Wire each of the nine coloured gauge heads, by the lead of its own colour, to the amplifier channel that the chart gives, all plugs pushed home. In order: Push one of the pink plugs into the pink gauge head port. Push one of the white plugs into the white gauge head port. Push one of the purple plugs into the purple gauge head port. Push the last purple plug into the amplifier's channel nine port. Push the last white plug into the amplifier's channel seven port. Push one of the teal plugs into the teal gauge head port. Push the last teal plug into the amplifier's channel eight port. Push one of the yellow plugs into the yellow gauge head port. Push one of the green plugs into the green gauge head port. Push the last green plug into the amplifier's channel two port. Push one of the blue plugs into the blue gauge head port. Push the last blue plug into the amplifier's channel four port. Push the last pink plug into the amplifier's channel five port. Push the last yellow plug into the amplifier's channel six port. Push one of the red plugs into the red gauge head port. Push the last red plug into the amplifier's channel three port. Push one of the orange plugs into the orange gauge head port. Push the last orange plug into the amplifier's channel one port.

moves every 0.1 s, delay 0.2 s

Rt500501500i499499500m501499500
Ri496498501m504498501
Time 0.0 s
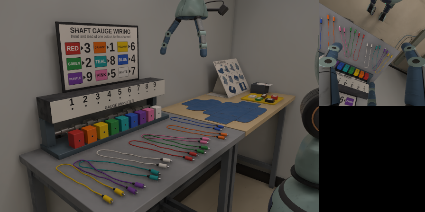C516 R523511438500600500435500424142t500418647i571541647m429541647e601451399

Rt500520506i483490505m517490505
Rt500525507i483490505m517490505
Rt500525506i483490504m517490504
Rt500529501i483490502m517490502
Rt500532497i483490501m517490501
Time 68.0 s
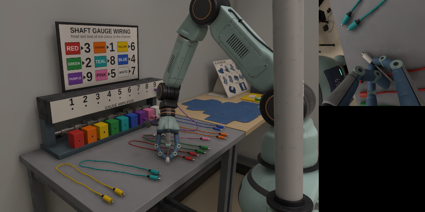C516 R509608457500587450500550587016t500528602i510504644m492504644e541479459

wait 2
Rt500500501i489495496m510495495
Rt500500498i485493490m514493490
hold
Ri486497491m514497491
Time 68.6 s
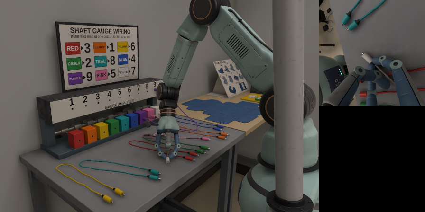C516 R509608457500587450500550587016t500528602i510504644m492503644e541479459

Ri487500493m514500493
hold
Rt500500501
hold
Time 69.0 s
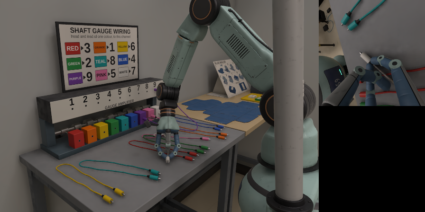C516 R509608457500587450500550587014t500528599i509500643m492499642e541479459

hold
R499491501
R499480502500499500500
R498471504500491500500
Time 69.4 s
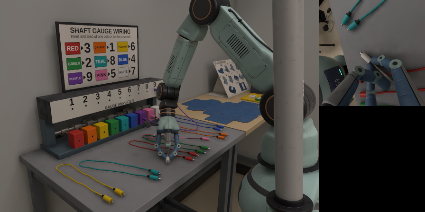C516 R509608457500587450500550587014t500528600i510501643m492500642e541479459

R496466507500481500500
R495464510500473500500
R495464512500467500500
R496467514500465499500
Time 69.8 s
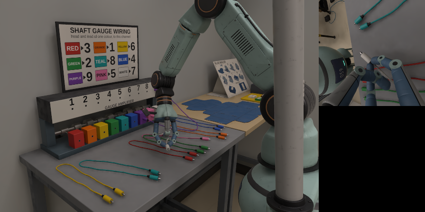C516 R508595459509587451483550585015t500528600i510501643m492500642e544474455

R496469515500464499500
R496472516499463499500
R497476517499464499500
R498478518500464499500
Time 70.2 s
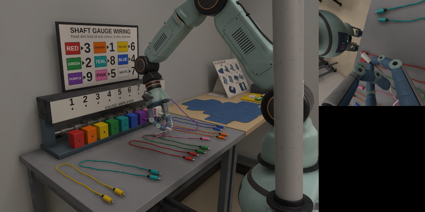C516 R507581466532587463443549566015t500528600i510501643m492500642e543472450

R499479518500463500500
R499481518500463500500
R499484519500464500500
R499485519500464499500
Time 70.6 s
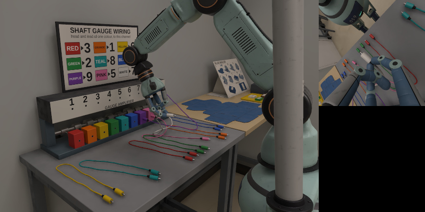C516 R506572474546587481419550532014t500528600i510501643m492500642e541472447

R500487519500465499500
R501488521499464499500
R501490521497464499500
R500491521496464498500
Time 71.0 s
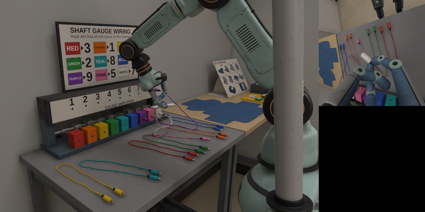C516 R506565484549587510416550479015t500528600i510501643m492500642e543469443

R500492522495465497500
R500494522495465495500
R499496522495465494500
R498497522496465493500
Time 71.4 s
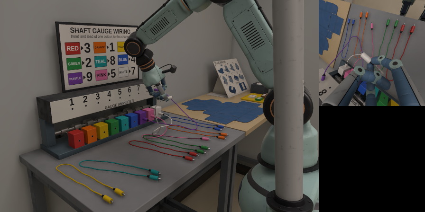C516 R506561493542587527437549441014t500528600i510501643m492500642e547466440

R498498523497465492500
R497499523497465491500
R496501523498465491500
R495502523500465491500
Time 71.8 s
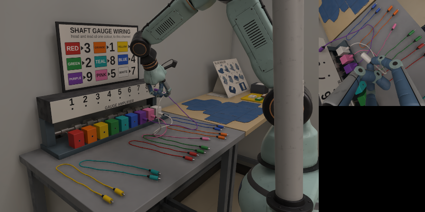C516 R505560504532584543488549414015t500528600i510501643m492500642e550464440

R493503523501466491500
R491505524502465492500
R489506525503465493500
R486507526504465494500
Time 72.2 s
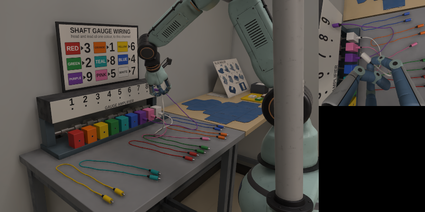C516 R501561515518581556539546420015t500528600i510501643m492500642e552463441

R483509526504466495500
R479510526503474497500
R477509525502483499500
R478508522501491500500
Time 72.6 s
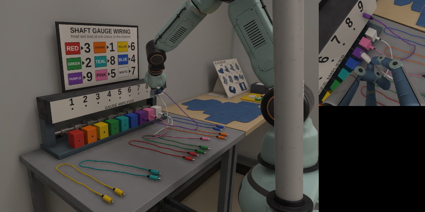C516 R494564526495577563576544452014t500528600i510501643m492500642e553464443

R482505517
R490502509
hold
R500500500
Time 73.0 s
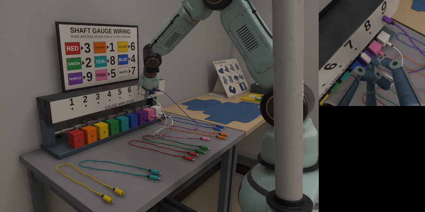C516 R486567534488577563581544462015t500528600i510501643m492500642e548469449

R500500500501500500500
hold
hold
R497501501499499499500
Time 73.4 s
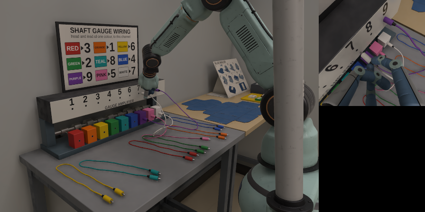C516 R485567535488576563581544462014t500528600i510501643m492500642e548469450

R494502503498498498500
R493502505
R495501505
R496499503
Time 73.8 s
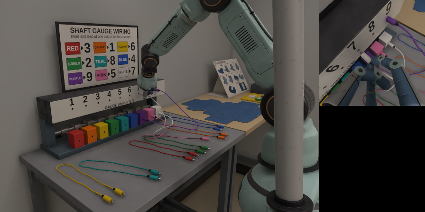C516 R483568536488578562583542463015t500528600i510501643m492500642e547470451

R496499502
R497500502
hold
hold
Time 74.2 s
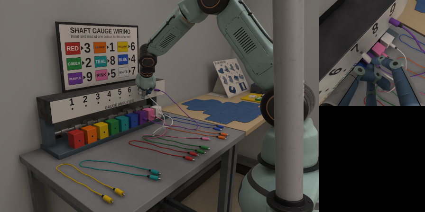C516 R482568537488578562583542463015t500528600i510502643m493501642e545471452

hold
R497498502
R495497504
R493497505
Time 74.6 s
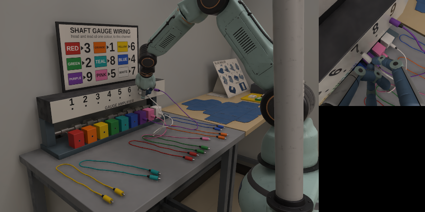C516 R482568537488578562583542463015t500528600i510503643m493501642e545472452

R492498506
R492499507
R492500507
R494501505t500500501
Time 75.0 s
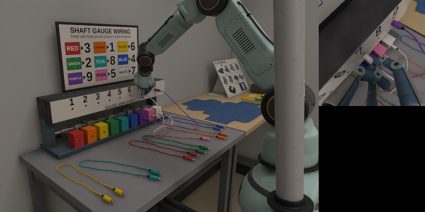C516 R480567538489578562583542463017t500528600i510506644m493505643e544473452

Rt500500502i486492492m513492492
R500502501
R503502499
R502502499t500500498m513494492
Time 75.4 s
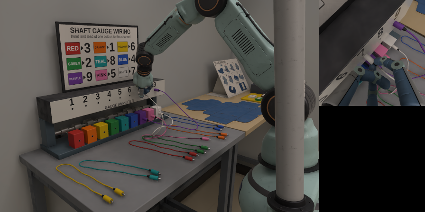C516 R479567539489578562583542463018t500528602i510507644m493506643e543473453

hold
R500500500
hold
Ri502502498m495504500
Ri507504499m493504499
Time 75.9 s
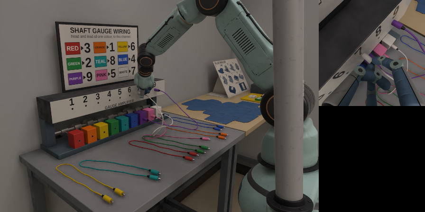C516 R480567538488578562583542463015t500528600i510503644m493502642e544472452

Rt500500501i507504499m493505499
Rt500500502i507505499m492505500
Rt500500502i503503502m495504503
Ri499501503m500501503
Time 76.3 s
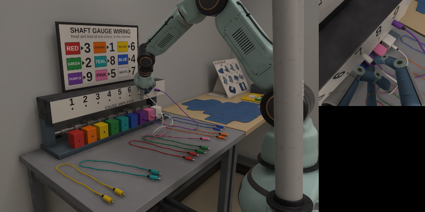C516 R480567538488578562583542463024t500528601i516506642m487506641e544472452

Rt500500498i496499502m503500502
Rt500499497i497500502m502500502
Rm501500502
hold
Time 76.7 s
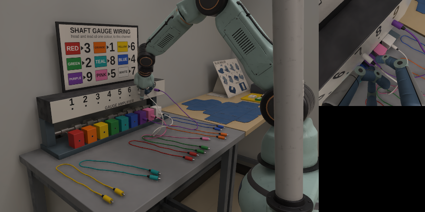C516 R480567538488578562583542463027t500528602i517508645m484508644e544472452

Rt500500501i500500501m500500501
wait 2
R506496494t500501502
R514492487499501500500
R520490477499505501500
R523491468499510501500
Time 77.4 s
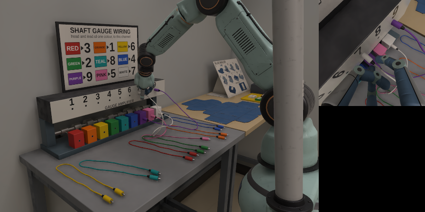C516 R481567537488578562583542463026t500528601i516509647m485508647e545471452

R521494460497520503500
R517498457495529506500
R512502457495533508500
R508505457495534509500
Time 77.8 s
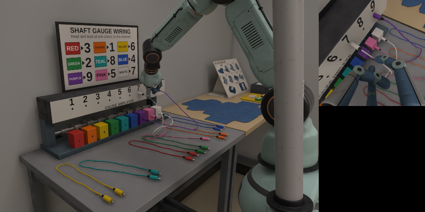C516 R490563524496579562574544449027t500529602i516509647m485508647e551465444

R505507458496534510500
R503508457497534511500
R501509458499534512500
R500510458500534512500
